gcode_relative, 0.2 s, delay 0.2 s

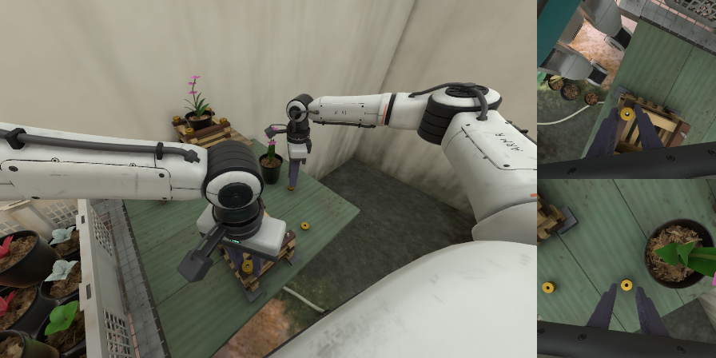R 532 -333 857, 0 0 -100, 88 -47 0, 36. L 298 -69 911, 0 1 -100, 71 70 1, 32. Base. Camera 144 -38 1304, 65 -33 -68, -45 -89 0

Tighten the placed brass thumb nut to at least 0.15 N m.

T2 G91 G1 X0.0 Y0.0 Z0.0 A-0.1 B-0.2 C26.0 S31.6
